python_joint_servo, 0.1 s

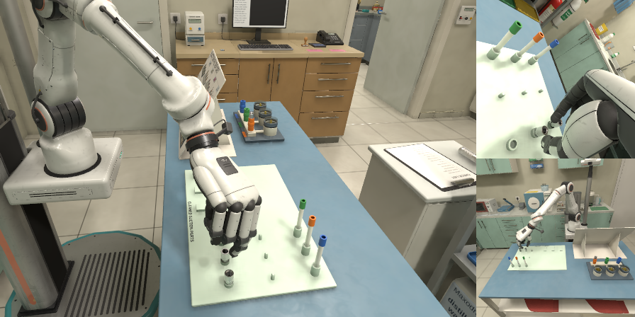R joints 42 17 102 -49 31 26, 503 -493 68, -17 -21 -96, 65 -76 6, 13, tips 21 42 177, 22 91 178, 9 62 106, -14 57 94, -30 55 85. Torso joints 450. Base. Camera 440 -939 541, 15 84 -52, 99 -16 4
arm.servo_j([0.740, 0.299, 1.788, -0.848, 0.534, 0.460])
arm.gripper.move(0.013)
arm.move_thumb(0.021, 0.042, 0.177)
arm.move_index(0.022, 0.091, 0.178)
arm.move_middle(0.009, 0.062, 0.106)
arm.move_ring(-0.014, 0.057, 0.094)
arm.move_little(-0.030, 0.055, 0.085)
torso.move(0.450)
base.move(0.000, 0.000, 0.000)

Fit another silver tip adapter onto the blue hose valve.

arm.servo_j([0.737, 0.309, 1.796, -0.872, 0.521, 0.495])
arm.move_index(0.021, 0.092, 0.178)
arm.move_ring(-0.014, 0.058, 0.094)
arm.move_little(-0.029, 0.055, 0.085)
